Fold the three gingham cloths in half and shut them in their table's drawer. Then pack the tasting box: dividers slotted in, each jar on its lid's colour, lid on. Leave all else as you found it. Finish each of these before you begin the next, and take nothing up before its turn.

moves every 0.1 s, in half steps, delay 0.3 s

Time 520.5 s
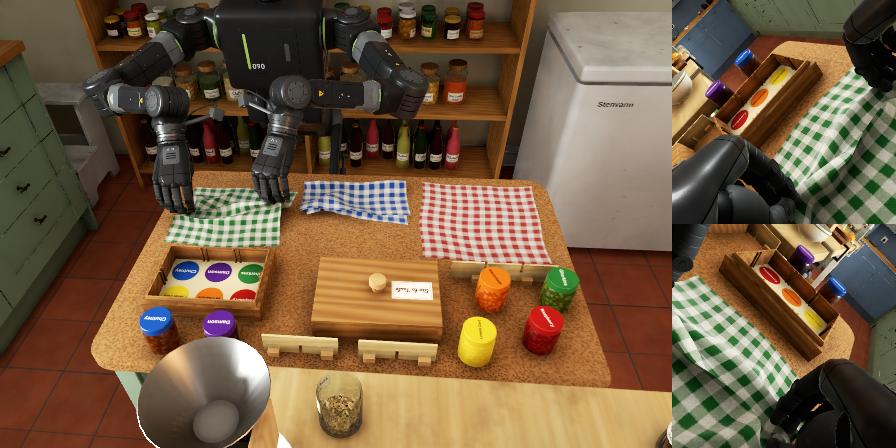C541 R411679468500600498510498401012t515534624i521560626m504560625r487561621l473563609e350648546 L457672466500600499539501592000t516451619i522447625m504448624r487452622l472450609e534645526

L501498503
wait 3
R501498503
R501500503
R501502503
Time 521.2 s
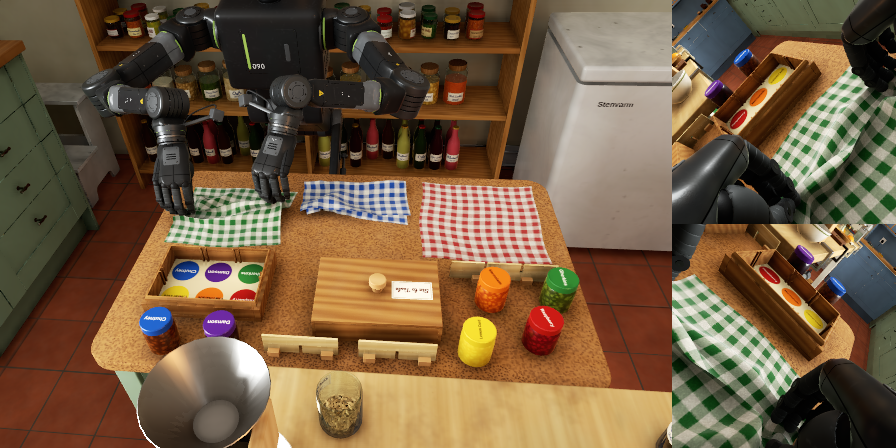C541 R411679468501600497510497401014t515533624i521561626m504561625r487562621l472564609e350648546 L457673467500600499539501592000t516451619i522447625m504448624r487452622l472450609e534645526

R501504503
R501506503
R501506503
R499504502
R499504502
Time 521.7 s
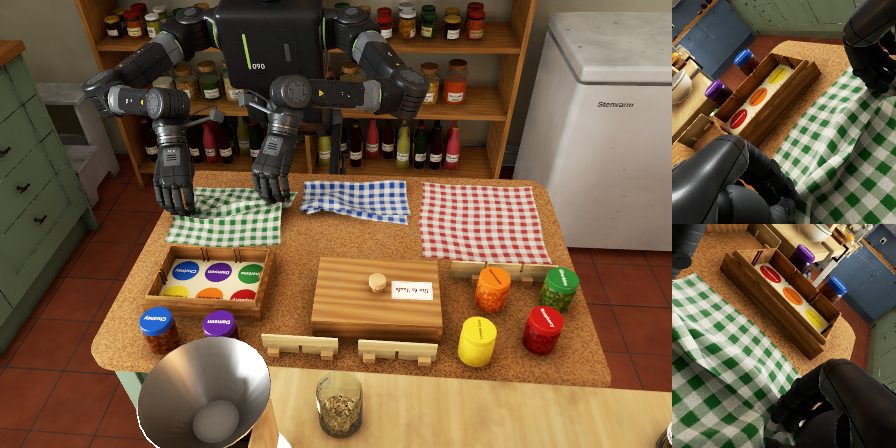C541 R411680469501600497510497401014t515533624i521561626m504561625r487562621l472564609e350649546 L457673467500600499539501592000t516451619i522447625m504448624r487452622l472450609e534645526

R501504503
R501506503
R501506503
hold
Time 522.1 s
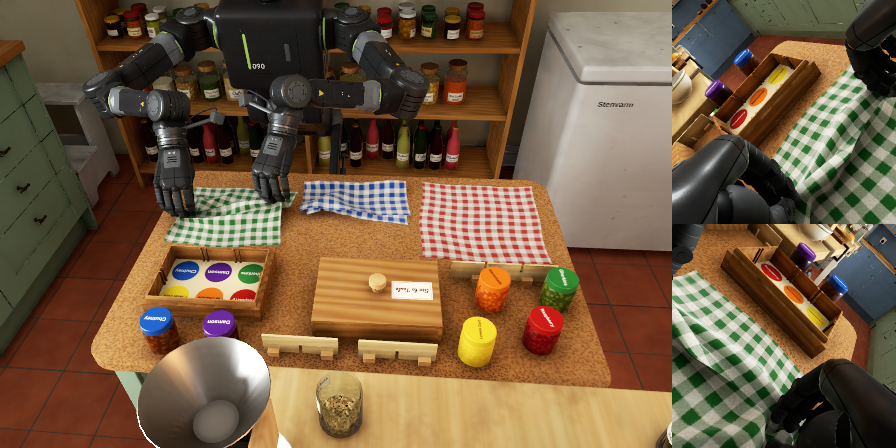C541 R410681469501600497510497401014t515533624i521561626m504561625r487562621l472564609e350649546 L457673467500600499539501592000t516451619i522447625m504448624r487452622l472450609e534645526

R502498501t501499500m500500501
Rr501501501
Rt501498501
hold
R501498503m500501500
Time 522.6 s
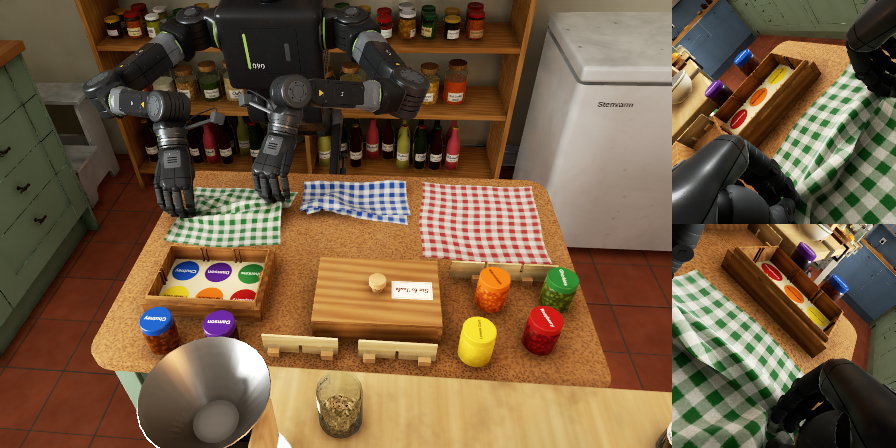C541 R411681469501600497510497401013t514533624i521561626m504561625r487562621l472564609e350649547 L457673467500600499539501592000t516451619i522447625m504448624r487452622l472450609e534645526

hold
hold
R501502503t501498500r499500500
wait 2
Rt501495500i500502500m500502500r500503500l500502500
R501502503m500503500
